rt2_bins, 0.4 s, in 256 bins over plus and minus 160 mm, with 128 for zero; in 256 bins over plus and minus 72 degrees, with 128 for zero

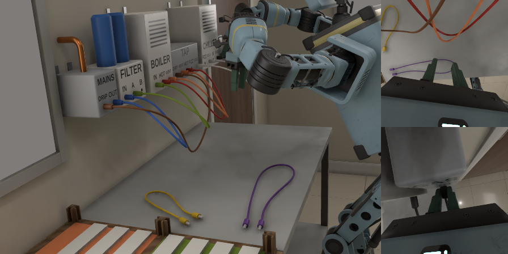R 687 -146 342, 48 10 -87, 19 -98 -1, 14. L 358 349 308, 15 -2 -99, -10 -100 0, 35. Base. Camera -354 1685 613, 54 -79 -28, -83 -55 -7

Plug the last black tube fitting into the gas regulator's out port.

0 129 128 128 127 128 128 173 128 128 128 128 128 128 173 128 128 128
